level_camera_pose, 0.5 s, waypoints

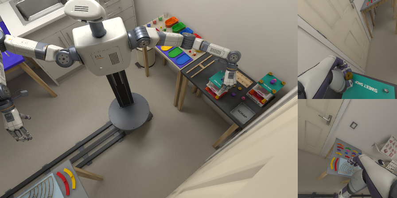R -673 871 312, 0 100 0, 30 0 -95, 96, tips 15 -12 123, 21 106 124, 4 106 125, -13 107 122, -28 104 102. L 449 1111 666, -1 100 0, 15 0 99, 18, tips 16 -29 124, 24 -63 125, 6 -60 125, -10 -40 58, -21 -40 52. Base. Camera 1276, -5 88 47, 100 6 0
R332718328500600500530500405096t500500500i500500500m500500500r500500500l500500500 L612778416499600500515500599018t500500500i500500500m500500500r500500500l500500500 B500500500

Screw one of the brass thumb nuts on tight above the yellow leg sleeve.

L612777417499600500539500592003t499492498i499505498m500503499r499498498l500499499
